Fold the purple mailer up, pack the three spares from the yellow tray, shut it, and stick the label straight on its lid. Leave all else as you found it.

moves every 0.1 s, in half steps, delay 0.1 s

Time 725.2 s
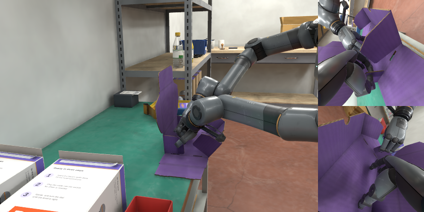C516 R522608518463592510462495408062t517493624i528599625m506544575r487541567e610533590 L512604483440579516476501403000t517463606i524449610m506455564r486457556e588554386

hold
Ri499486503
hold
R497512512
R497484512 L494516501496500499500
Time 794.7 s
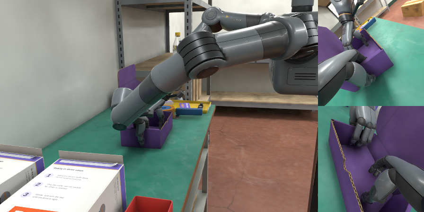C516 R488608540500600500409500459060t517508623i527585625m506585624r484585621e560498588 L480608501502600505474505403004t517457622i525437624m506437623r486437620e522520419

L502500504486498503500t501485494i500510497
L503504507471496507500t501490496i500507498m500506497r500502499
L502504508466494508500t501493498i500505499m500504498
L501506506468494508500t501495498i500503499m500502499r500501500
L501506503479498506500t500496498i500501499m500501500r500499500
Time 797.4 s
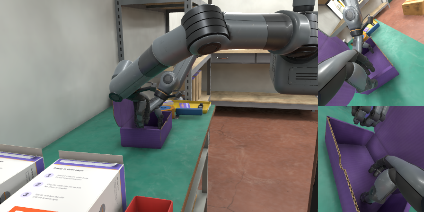C516 R486609541500600499409499458061t518507623i527585625m506584624r484585621e561500589 L481588500499600500476500403022t517472624i525434625m506434624r486434621e523506415

Rm500502501 L496524492
L497526501
Rt497503501 L497524501
L497524498
Rm500502501 L496532495
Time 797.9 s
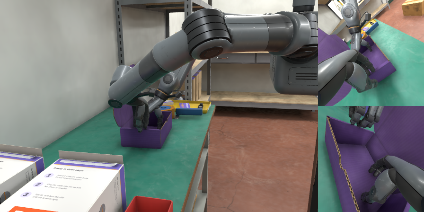C516 R486609541500600499409499459060t517509624i527585625m506585625r484585621e561500589 L480592498500600501476501403021t517472624i525435624m506434624r486434621e523509415

Rt498501500 L494532494
L494532494i500497501
hold
Rt498499499 Li500496502m500499501
L494526494t500503500i501492502m500496501r500497500
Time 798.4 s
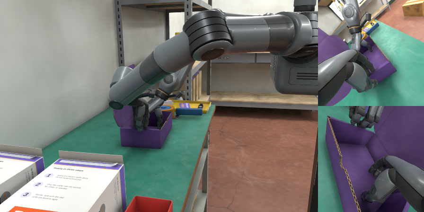C516 R487609541499600500409499459059t517510624i527585625m506586625r484585621e560500589 L480592499500600502476502403021t517472624i525436624m506435624r486434621e523510415

Rm500500501 L494502494t500509500i501485502m500489501r499492500
Rt498499500m500500501 L494476494496498499500t500514500i502477501m500483501r499489500
Rt499500500m500501500 L492466502503488492500t500516500i503473499m500482500r499487501
L487470501508476484500t500512500i501488499m500489500r499488500
L486478500512470479500i500500499m500496500
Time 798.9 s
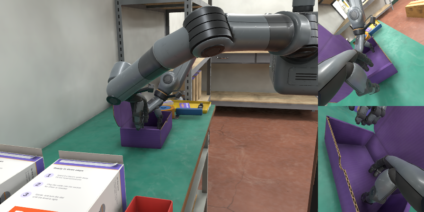C516 R486609541499600500409499459060t516508623i527585625m506584624r484585621e561500589 L479587498504600503483504402057t517487624i527411625m506416625r485421621e524508413

Ri500499500m500502501 L482482498513470477500
Rt499500501 L483484496513470477500
L483484496513470480500i500502501
L486484493513470480500
L485486490513472480500
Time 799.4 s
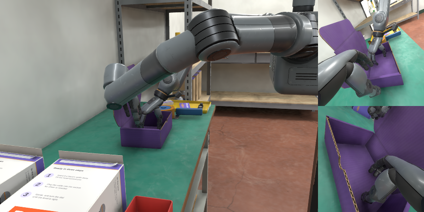C516 R486609541500600500409500459060t516509624i527585625m506584624r484585621e561500589 L476582497521596519513516402061t516492624i527414625m506415625r484415621e526509409

Rm500503501 L486490486513470480500
L487492484512470479500
L487494479513470477500
L486496478514470478500
Rt500500499 L487500477513470480500
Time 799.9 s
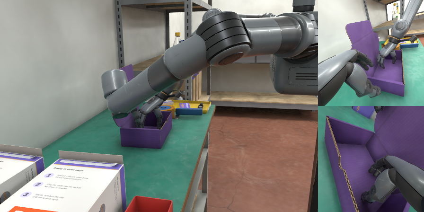C516 R486609541500600500409500459059t516509624i527585625m506585625r484585621e560500589 L474578493531587537543522412061t516492624i527415625m506415625r484415621e530511403

Rm500503501 L488502478512470479500
L488502478512472479500
L489502476514472478500
L492502476514470478500
Rm500504501 L493504474512470479500
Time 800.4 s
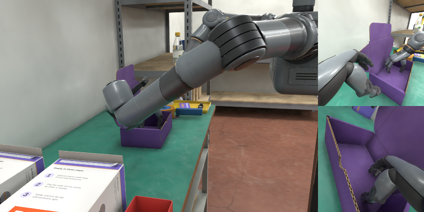C516 R486609541499600500409499458060t517508623i527585625m506585624r484585621e561500590 L471577487534575556569520431061t516492624i527415625m506415625r484415621e535513396

L492504476512470479500
Rt500500501 L486506478512470479500
L452512492512474482500e492510509
L415518506511476483500e464528536
L394522516511476483500e449538555
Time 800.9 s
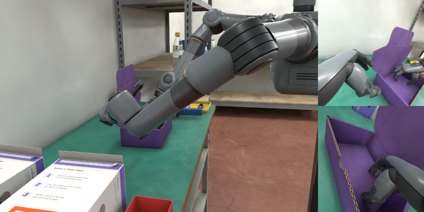C516 R486609541499600500409499459060t517509624i527585625m506585625r484585621e561500589 L461579483529561574589511456061t516492624i527415625m506415625r484415621e537516395

L394522518509476482500e449540562
L405520531508476484500e458538563
L424518550509478487500e462538564
L460512574507484490500
L497508587502490494500
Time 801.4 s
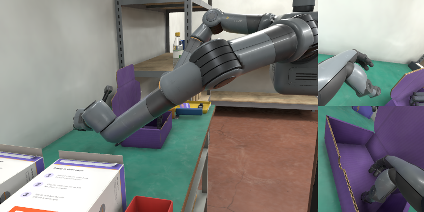C516 R486609541500600500409500459060t517509624i527585625m506585624r484585621e561500589 L440583492522551583596501473061t516492624i527415625m506415625r484415621e527525409

L530504556
L549502513
L550502490
L547502495
Rt499499499 L543502507
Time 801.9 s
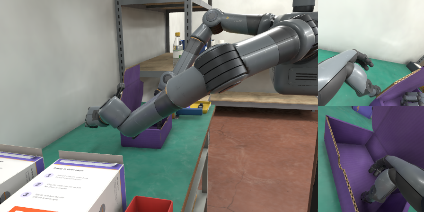C516 R486609541500600500409500459060t517508624i527585625m506586624r484585621e561500589 L451583500520550584597500477058t516489624i527415625m506415625r484415621e531527404

L541502518
Rt498500499 L538502530t502504500
L534502542t502506500
Rt498501500 L524502550t503506500
Ri500501500 L512502554t503507500
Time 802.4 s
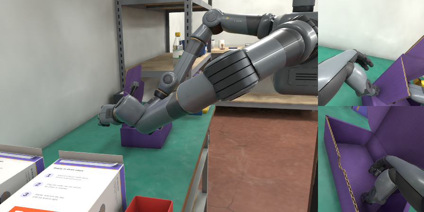C516 R486609541499600500409499459061t517508623i527584625m506585624r484585621e561500590 L460583505520550584597500477058t515489624i527415625m506415625r484415621e534529400

Rt498501501 L501502553
L489502553
Rm500503502 L476502547t502501500
Rt498501500 L468502541t502499500
L464502529t502498500
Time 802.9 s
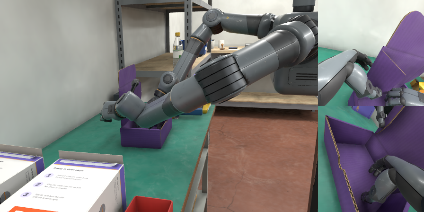C516 R486609541499600500409499459061t517508624i527585625m506586625r484585621e561500589 L458583517521550584597500476065t517496623i527415625m506415625r484415621e530533407

L463502519t501496500
Rm500502501 L465502510t501495500
L469502506t500494500
L479502503t500493500
hold
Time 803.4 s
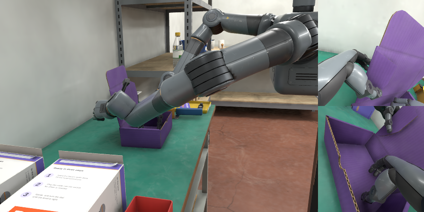C516 R486609541499600500409499459060t516509624i527585625m506586625r484585621e561500590 L451583521521550584597500476065t517496623i527415625m506415625r484415621e525531416

Rt499500500 Lt500491501
Lt500490501
Rm500501500 L499504497
L524504492t501489500
L549504480
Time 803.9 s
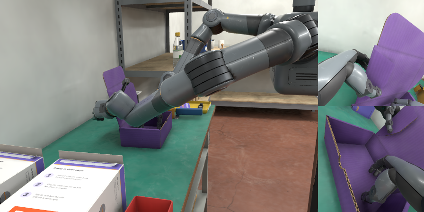C516 R486609541499600500409499459060t517509624i527585625m506586625r484585621e561500589 L452583521521550584597500476062t517493624i527415625m506415625r484415621e525531416

L552504455
R505514503 L537502433
R503498502 L508502419t499499500
R503476502m500500501 L489502416t499503500
R503444502t500499500m500499500 L504496433490498501500t499505500
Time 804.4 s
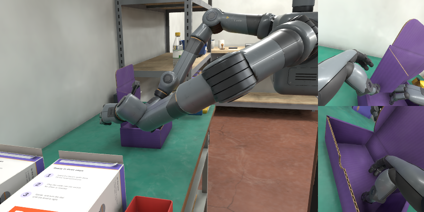C516 R486608542500600500409500459061t516509624i527585625m506587625r484585621e561499589 L460583505520550584597500477054t517485624i527415625m506415625r484415621e534531401

R509420501t501500500m500498500 L533490454477496502500t500506500
R512412501 L549488466472496503500t500504500
R517418507500502500500t501500500 L550490468472496503500
R539442531500508500500 L547492469472496503500
R563468554500516500500 L544492469472496503500
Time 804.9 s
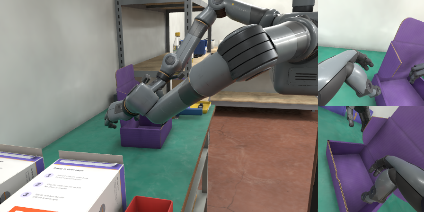C516 R491587545499600500408499461060t517509624i527585625m506585625r484585621e569479590 L469581492515569571598498481060t517491624i527415625m506415625r484415621e541514391

R571480566498518499500e568468550 L546490471473496501500
R569482570498520499500e578488564 L545490472473496501500
R568486574501520498500e589504571 L545492472473496501500e523448491
R566488578501522498500e599514571 L543494471473496501500e524458489
R563488583501522498500e605522563 L530494479482498502500e517476492
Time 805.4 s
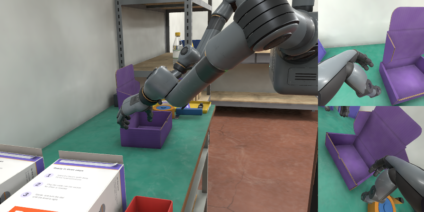C516 R508582562500600499403500477060t517509624i527585625m506585625r484585621e586475603 L480579484511584554599496486060t517491624i527415625m506415625r484415621e546502388

R559488588501522498500e609526553
R557490588501524498500e611532543
R553490590502524501500e608534529
R549490593502524501500e608540522 L500502500
R545490595501524498500e602544513
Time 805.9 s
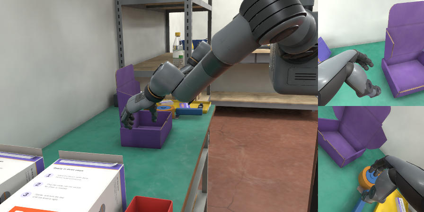C516 R524579586499600499400499499060t517509624i527585625m506585625r484585621e616483617 L482579482510587549599496487060t517491624i527415625m506415625r484415621e549499386

R547492596501526498500e594542503
R544492596501526498500e585534494
R544492596501526498500e573526488
R541490597500524500500e562514483
R544490596502524501500e550502483
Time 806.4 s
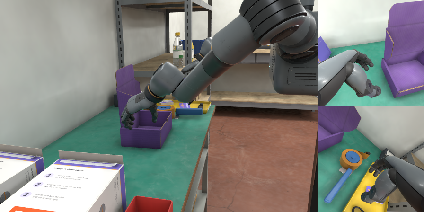C516 R536576611500600499403500523060t517509624i527585625m506585625r484585621e641493617 L483579482510587549599496487060t517491624i527415625m506415625r484415621e549499386

R547492596503526499500
R546486593501526498500
R548488590500524500500
R534492561500516500500
R513496523
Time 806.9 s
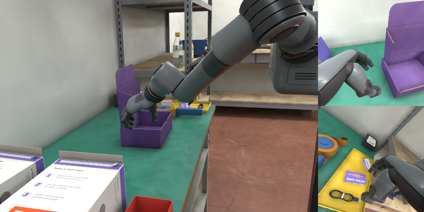C516 R548574636499600499410500544060t517509624i527585625m506585625r484585621e654494612 L483579482510586549599496487060t517491624i527415625m506415625r484415621e549499386

hold
hold
hold
R500500500
Rt500498500i500502500m500497499
Rt500493500i501508501m500483492r501491499
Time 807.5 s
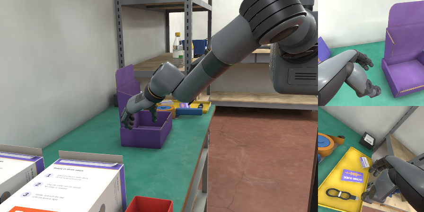C516 R549573638500600500411500545060t517509624i527585625m506585625r484585621e655494612 L483579482510587549599496487060t517491624i527415625m506415625r484415621e549499386

Rt500485500i501515501m500467476r502471485
Rt500482499i501515500m500465460r503458462
Rt500485498i501511498m500477460r502467450
Rr501484465
hold
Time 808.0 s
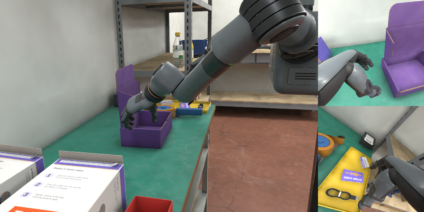C516 R549573638500600500411500545068t517490623i529602625m506546586r487543586e655494612 L483579482510587549599496487060t517491624i527415625m506415625r484415621e549499386

Rm500499496r500499494
R500502500t500501500i500499500r500501495
R482514505500492500500t500506502i499494501m500500499
R462528513500480500500t500511502i499488501
R450538517500474500500i499487500
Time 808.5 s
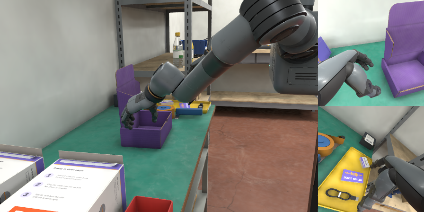C516 R547574638500600500410500543068t517489622i529603624m506544575r487540567e653494613 L483579482510586549599496487060t517491624i527415625m506415625r484415621e549499386

R447540518500472500500t500506500i499495500
R448536516502472501500t500503500i500497500
R451534516502474501500t500503499
R467522509502484501500t500501500i500497500
R487508506502494501500t500510501i499489501m500500498r500500499
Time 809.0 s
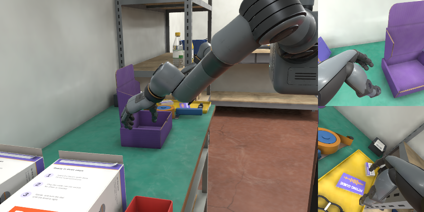C516 R533586642500600500401500517050t517500624i528591625m506544575r487541566e632493620 L483579482510587549599496487060t517491624i527415625m506415625r484415621e549499386

Rt500501500i500499500m500500501r500499500
Rt500501500i500502500m500500501
R501498498m500500501r500500501
hold
R496514495
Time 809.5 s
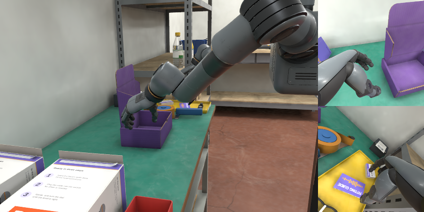C516 R532586643499600500401499516047t517503624i527589625m506544575r487540567e632493620 L483579482510587549599496487060t517491624i527415625m506415625r484415621e549499386

R492544483
R491574474
R492588480
R496580488
R499554494
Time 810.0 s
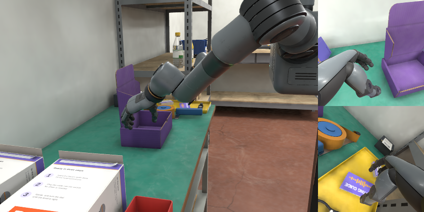C516 R530599639500600500401500516047t517503624i527590625m506544575r487540567e625498621 L483579482510587549599496487060t517491624i527415625m506415625r484415621e549499386

R501530498500500500500
R502520501
R500516500
R499510502
hold
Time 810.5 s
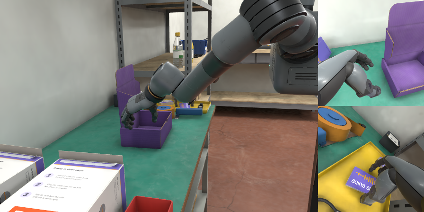C516 R530609638499600500401499516047t517503624i527589625m506544575r487540567e623505623 L483579482510586549599496487060t517491624i527415625m506415625r484415621e549499386

hold
R502506501i500500498
R502504501t500503495i500496493
R502508501
R500510500t500506493i500496493
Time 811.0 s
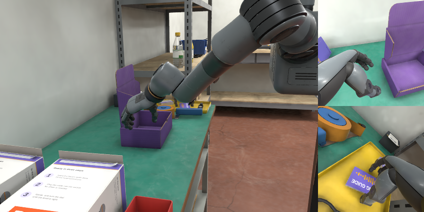C516 R530609638500600500401500516047t517503623i527587623m506544575r487540567e623505623 L483579482510586549599496487060t517491624i527415625m506415625r484415621e549499386

R499510502t501507493i500496493
R499512502t501506493i500496493
R499512502t500505493i500495493
R499510502t500505494i500495496
R499508502t500501500i500499500
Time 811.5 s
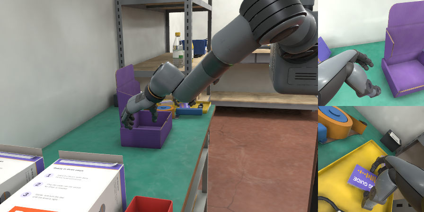C516 R530612638500600500401500516034t517511611i527580610m506544575r487540567e622507623 L483579482510587549599496487060t517491624i527415625m506415625r484415621e549499386

Rt500505502i499495501m500500498r500500498
Rt500509502i499491500m500500497r500500497
Rt501513500i499487498m500500497
Rm500500497r500500497
Rt501513498i499489496m500500497r500500497
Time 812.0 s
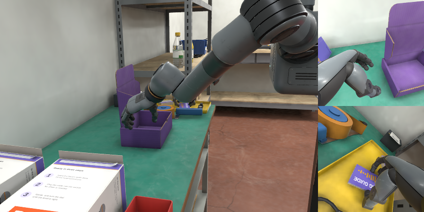C516 R530612638500600500401500516032t517512611i527578611m506544573r487540564e622507623 L483579481510586549599496487060t517491624i527415625m506415625r484415621e549499386

R501506503t502513498m500500497r500500497
R501500503m500500497r500500497
R501490503m500500497r500500497
R501480503
R500470500m500500497r500501497
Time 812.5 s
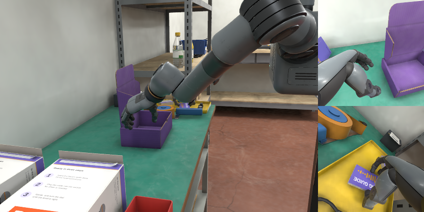C516 R530611638500600500401500516031t517513611i527578610m506544568r487540560e622506623 L483579482510587549599496487060t517491624i527415625m506415625r484415621e549499386

R499454497
R497440493
R488436468m500501498r500501499
R475438440500502500500
R469444424500506500500
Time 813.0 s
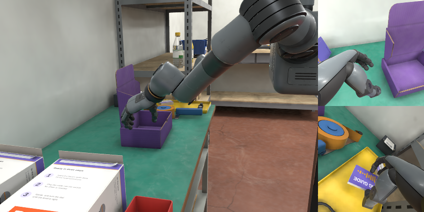C516 R529598635500600500401500516031t517514611i527578610m506544565r487542557e625498621 L483579482510587549599496487060t517491624i527415625m506415625r484415621e549499386

R467450416500506500500
R468456411498506499500
R466462410498508499500
R467470409500508500500
R467476406500506500500e455498499
